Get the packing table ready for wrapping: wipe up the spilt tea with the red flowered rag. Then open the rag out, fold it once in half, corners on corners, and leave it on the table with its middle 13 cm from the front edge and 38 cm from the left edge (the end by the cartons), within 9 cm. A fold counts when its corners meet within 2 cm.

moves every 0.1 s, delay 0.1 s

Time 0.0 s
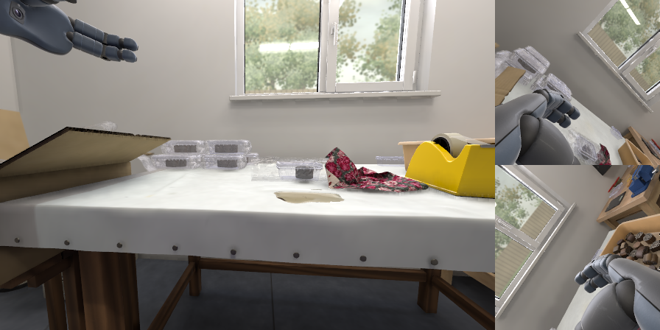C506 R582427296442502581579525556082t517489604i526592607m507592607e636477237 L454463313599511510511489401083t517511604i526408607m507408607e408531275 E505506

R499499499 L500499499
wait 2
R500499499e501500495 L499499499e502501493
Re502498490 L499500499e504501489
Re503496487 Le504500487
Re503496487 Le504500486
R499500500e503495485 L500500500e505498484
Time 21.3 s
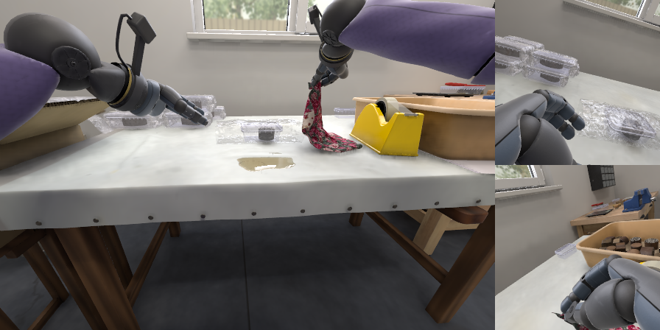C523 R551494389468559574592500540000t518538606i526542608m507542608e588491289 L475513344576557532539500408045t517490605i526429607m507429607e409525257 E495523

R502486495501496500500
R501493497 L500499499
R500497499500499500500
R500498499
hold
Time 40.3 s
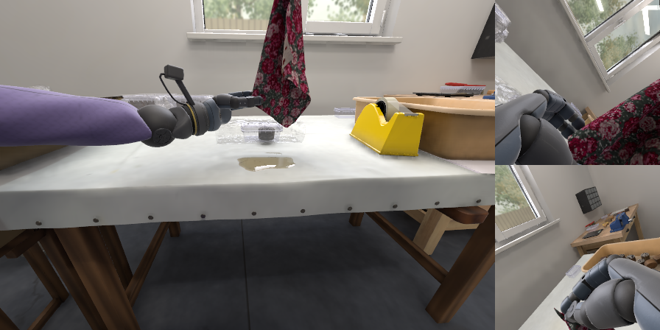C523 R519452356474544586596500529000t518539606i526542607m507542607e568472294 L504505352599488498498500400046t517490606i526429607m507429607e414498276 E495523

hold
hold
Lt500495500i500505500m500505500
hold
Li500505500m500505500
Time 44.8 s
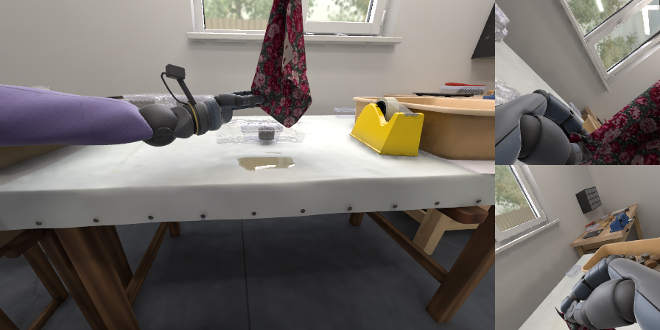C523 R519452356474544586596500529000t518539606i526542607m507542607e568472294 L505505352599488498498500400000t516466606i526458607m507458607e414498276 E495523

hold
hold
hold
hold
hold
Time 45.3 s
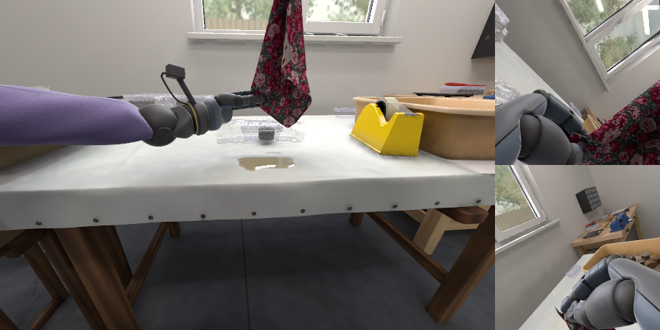C523 R519452356474544586596500529000t518539606i526542607m507542607e568472294 L505505352599488498498500400000t516466606i526458607m507458607e414498276 E495523

L501499498
Le503492503
Le503486505
Le503484506
L500498498e504485506
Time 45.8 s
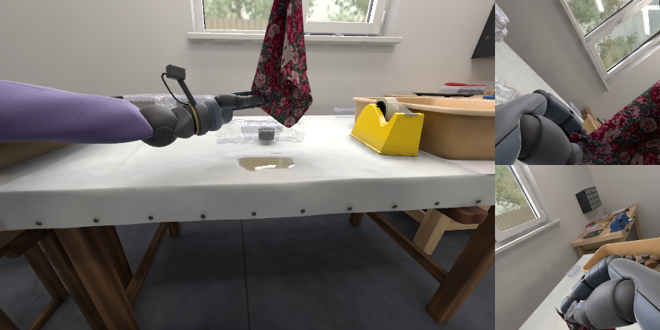C523 R519452356474544586596500529000t518539606i526542607m507542607e568472294 L505505352599488498498500400000t516466606i526458607m507458607e414494277 E495523

Le505485505
L500497498e505485505
R502500499500499500500 L499497498500500502500
R504501499500498500500 L497496499500500504500
R506502499500496500500 L493493499500499507500
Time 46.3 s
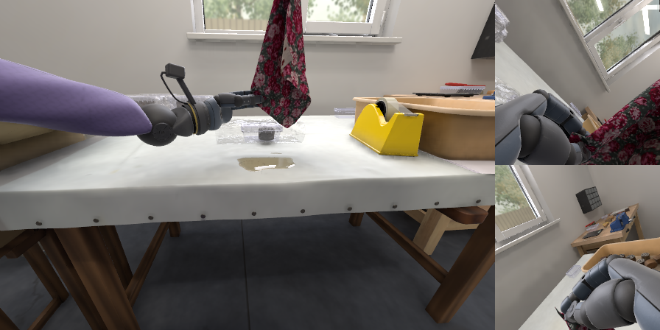C523 R519452357474544586596500530000t518539606i526542607m507542607e569473294 L505505352599489498498500400000t516466606i526458607m507458607e414487279 E495523

R508504500500494500500 L490490498499498510500
R510507500500493500500 L488487499499497512500
R512508500500492500500e523510497 L486486499499497513500
R513509500500491500500 L485485499499497514500
R513509500500491499500 L486484498499498514500
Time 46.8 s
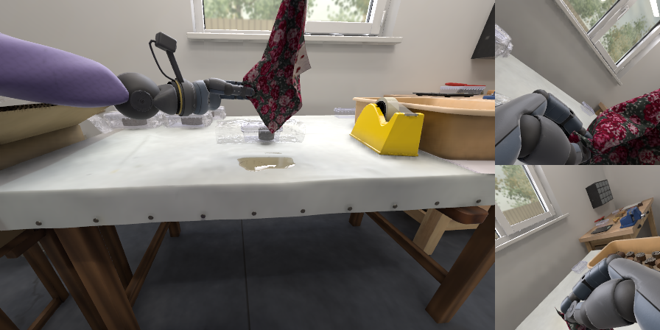C523 R524456357463545582591500541000t518539606i526542607m507542608e580478293 L498500353599510502502498400000t516466606i526459607m507459607e405480276 E495523

R513509500500492499500 L486484497499498514500e488489495
R513510500499492500500 L487483497499497514500e489494494
R511512500499492500500 L487483497499497514500e492487496
R511512500500491500500 L489481497500497514500
R510513500500491500500 L489481498499498515500
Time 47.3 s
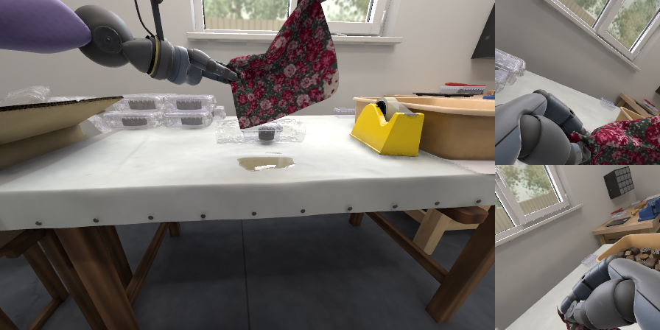C523 R530463357451546574583500555000t518539606i526542607m507542607e592484289 L490492353593536506508498400000t516465606i526459607m507459607e399472273 E495523

R509513500500492500500 L491480499499498515500
R507514499500492499500 L492480499499497514500e504479500
R506514500499491499500 L493481499499497514500e505483500
R505513500499491500500 L494480499499498514500
R504512499500492500500 L495481499499498514500
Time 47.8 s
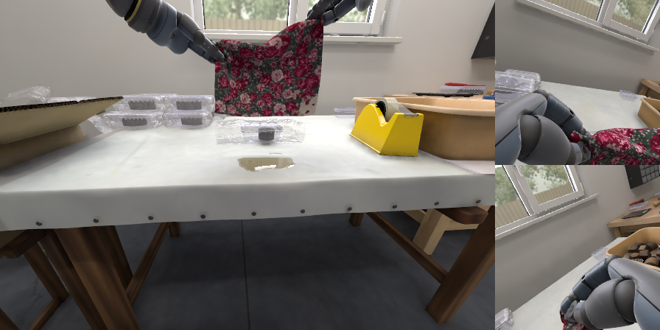C523 R534471358440547565573500568000t518539606i526542607m507542607e602490283 L485483353580560509513498401000t516465605i526459607m507459607e400459272 E495523

R503511499500493500500 L496484500500498512500
R502508500500494500500 L496487500500498510500
R501505500500495500500 L497491500499498507500
R501502499 L498494499500499505500
L499496499
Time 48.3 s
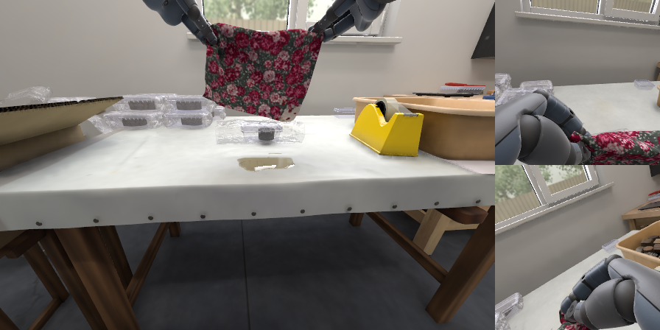C523 R535476358433547557565500576000t518539606i526542607m507542607e606493280 L482477354567573511516500401000t516465605i526459607m507459607e403452272 E495523

hold
R500499499
hold
hold
hold
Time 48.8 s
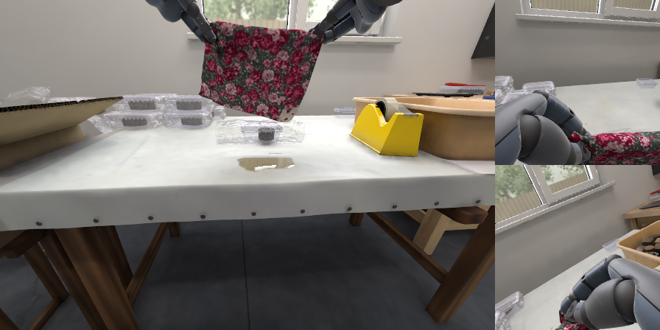C523 R535477358433547557565500576000t518539606i526542607m507542607e606493280 L482476354566574511516500401000t516465605i526459607m507459607e403452273 E495523

hold
hold
hold
hold
hold
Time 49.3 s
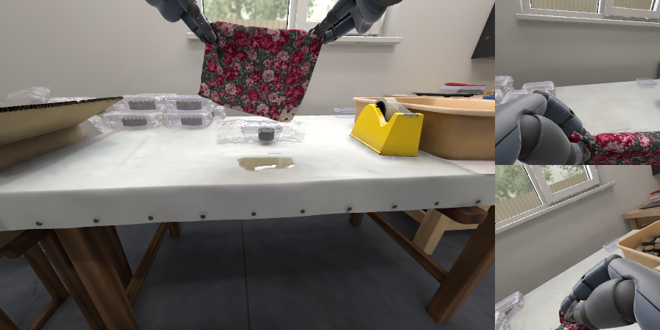C523 R535477358433547557565500576000t518539606i526542607m507542607e606493280 L482477354566574511516500401000t516465605i526459607m507459607e403452273 E495523

hold
hold
hold
hold
hold
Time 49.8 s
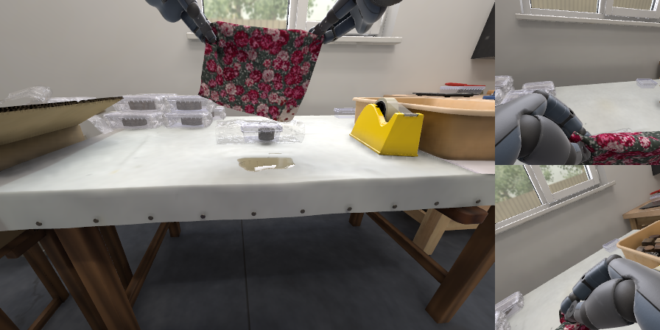C523 R535477358433547557565500576000t518539606i526542607m507542607e606493280 L482477354566574511516500401000t516465605i526459607m507459607e403452273 E495523

hold
hold
hold
hold
hold
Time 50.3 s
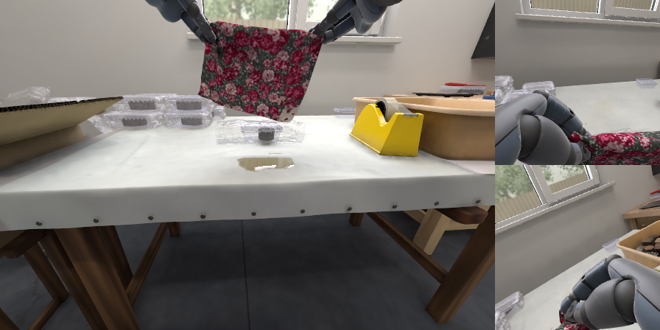C523 R535477358433547557565500576000t518539606i526542607m507542607e606493280 L482477354566574511516500401000t516465605i526459607m507459607e403452273 E495523

hold
hold
hold
hold
hold
